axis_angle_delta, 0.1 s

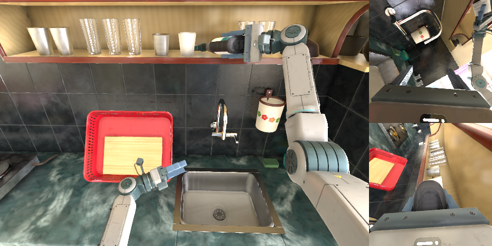R 868 -119 871, 49 86 -13, 14 7 99, 58. L 708 29 449, 40 -90 17, -55 -8 83, 91. Head 2 29. Camera 150 2 960, 87 3 -49, 3 -100 0

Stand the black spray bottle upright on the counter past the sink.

right position: -1.2 0.7 0.2; rotation: 0.33 -0.92 0.22 0.9; gripper: 5.1
left position: -0.1 0.0 0.1
